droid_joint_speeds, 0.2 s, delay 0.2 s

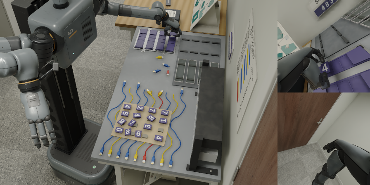R joints 83 144 -68 113 -85 76 -142, 359 -518 482, 0 0 -100, 71 -71 0, 96, tips 17 -13 122, 29 106 123, 6 107 125, -18 107 121. L joints -29 41 25 92 49 -45 0, 327 670 26, 0 1 -100, -90 -43 0, 19, tips 17 -22 108, 26 -70 109, 6 -45 64, -13 -42 57. Torso joints 732. Base. Camera 902 -933 1296, -31 61 -73, 89 45 -1

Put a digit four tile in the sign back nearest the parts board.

[0.00, 0.01, -0.01, 0.00, 0.00, -0.01, -0.01, 0.00, 0.000, 0.000, 0.000, 0.000, 0.000, 0.000, 0.000, 0.000, 0.000, 0.000, 0.000, 0.000, 0.03, -0.02, -0.02, -0.07, 0.07, 0.04, -0.08, 0.96, 0.000, 0.000, 0.000, 0.000, 0.000, 0.000, 0.000, 0.000, 0.000, 0.000, 0.000, 0.000, 0.000, 0.000, 0.000, 0.00]
